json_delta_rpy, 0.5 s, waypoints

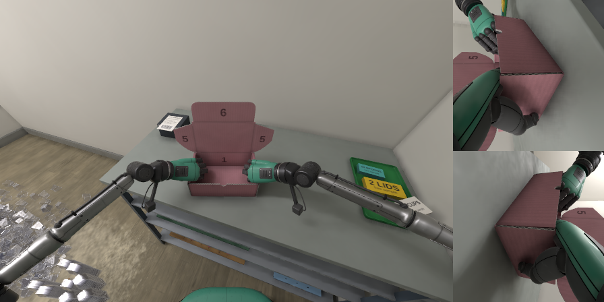R 501 -96 31, 68 9 -73, -9 100 4, 4, tips 15 32 125, 23 51 126, 4 52 124, -13 51 122, -28 52 109. L 507 120 27, 66 -8 -75, 6 100 -5, 16, tips 13 -29 124, 21 -60 124, 4 -61 124, -13 -61 121, -28 -62 109. Base. Head 0 40. Camera 112 0 533, 71 1 -70, 1 -100 0

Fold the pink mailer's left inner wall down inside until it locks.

{"right": {"position": {"x": 2.1, "y": -1.2, "z": -9.6}, "rotation": {"roll": 0.1, "pitch": -0.1, "yaw": 0.4}, "grip": 0.00, "thumb": {"thumb_x": 2.0, "thumb_y": 21.6, "thumb_z": -8.0}, "index": {"index_x": -2.3, "index_y": -11.5, "index_z": -4.6}, "middle": {"middle_x": 0.3, "middle_y": -3.1, "middle_z": -1.4}, "ring": {"ring_x": 0.5, "ring_y": -3.0, "ring_z": -1.2}, "little": {"little_x": 0.7, "little_y": -1.1, "little_z": -0.4}}, "left": {"position": {"x": 1.4, "y": 2.3, "z": 3.8}, "rotation": {"roll": -0.1, "pitch": -2.5, "yaw": -1.1}, "grip": 0.18, "thumb": {"thumb_x": 0.3, "thumb_y": -0.1, "thumb_z": 1.0}, "index": {"index_x": 0.0, "index_y": -2.5, "index_z": 1.0}, "middle": {"middle_x": 0.0, "middle_y": -1.5, "middle_z": 1.0}, "ring": {"ring_x": 0.0, "ring_y": -2.5, "ring_z": 0.0}, "little": {"little_x": 0.0, "little_y": -4.0, "little_z": 0.0}}, "head": {"pan": 0.2, "tilt": 0.0}}
